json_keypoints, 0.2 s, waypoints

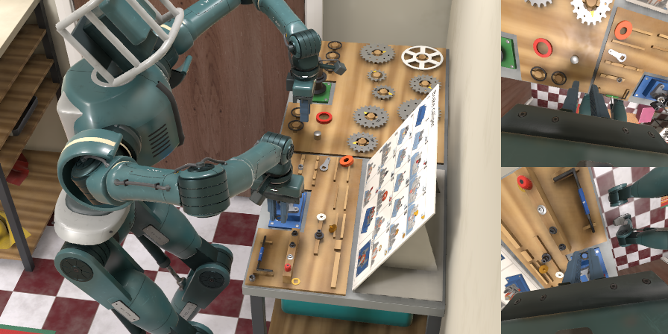R 396 -90 66, 0 2 -100, -99 14 1, 15. L 418 232 112, -1 0 -100, -1 -100 0, 21. Base. Camera 630 -1411 1428, -16 73 -67, 98 17 -5
{"right": {"points": [396.8, -92.3, 185.7, 413.8, -92.2, 65.7, 379.1, -87.3, 65.9]}, "left": {"points": [418.7, 232.0, 231.6, 417.8, 211.3, 111.7, 418.3, 252.4, 111.6]}, "base": [0.0, 0.0, 0.000]}

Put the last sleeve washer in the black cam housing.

{"right": {"points": [411.6, -69.4, 207.2, 418.6, -42.4, 89.4, 387.8, -51.5, 89.9]}, "left": {"points": [418.5, 231.8, 231.5, 417.9, 211.3, 111.5, 417.9, 252.4, 111.5]}, "base": [-0.7, 0.0, 0.000]}
